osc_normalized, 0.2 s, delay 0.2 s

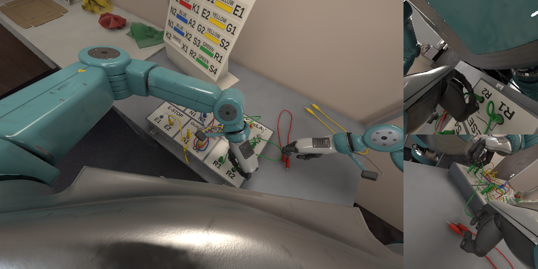R 327 -312 858, 1 0 -100, 15 99 0, 9, tips 18 30 106, 17 65 108, 7 43 74. L 237 -92 913, -2 -1 -100, 71 71 -3, 0, tips 18 -36 106, 20 -54 108, 6 -45 63. Base. Camera 125 9 1354, 44 6 -90, 14 -99 0

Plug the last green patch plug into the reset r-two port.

[0.000, 0.000, 0.000, 0.000, 0.000, 0.000, 0.81, 0.000, 0.000, 0.000, 0.000, 0.000, 0.000, 0.000, 0.000, 0.000, 0.000, 0.000, 0.000, 0.001, -0.014, 0.013, 0.99, 0.000, -0.016, -0.014, 0.000, 0.016, -0.013, 0.000, 0.000, 0.000, 0.000, 0.000, 0.000]
